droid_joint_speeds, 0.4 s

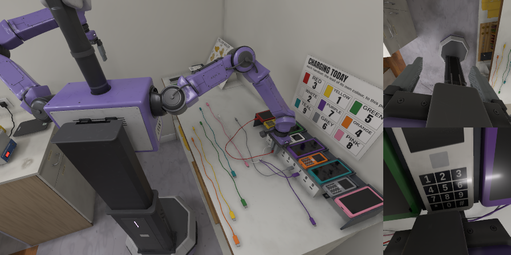R joints 132 55 -63 87 54 -43 -28, 125 -703 52, -1 1 -100, -95 -32 0, 15. L joints 156 43 60 107 97 120 -167, 387 175 488, 0 0 -100, 0 -100 0, 94. Torso joints 833. Base. Camera -519 -354 828, 73 7 -67, 2 -100 -9

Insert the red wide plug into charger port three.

[0.00, 0.00, 0.00, 0.00, 0.00, 0.00, 0.00, 1.00, 0.00, 0.00, 0.00, 0.00, 0.00, 0.00, 0.00, 0.00, 0.000, 0.000, 0.000, 0.000]
